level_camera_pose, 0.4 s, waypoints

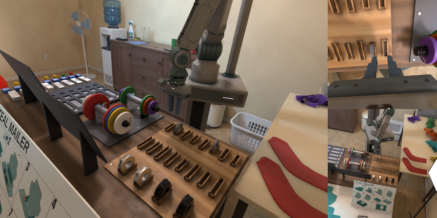R 69 368 694, 1 100 0, -77 0 64, 24. Base. Camera 471, 3 47 88, 100 -7 0
R517592424501600500423500564024 B500500500

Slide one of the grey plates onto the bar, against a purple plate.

R524600419501600500423501564024
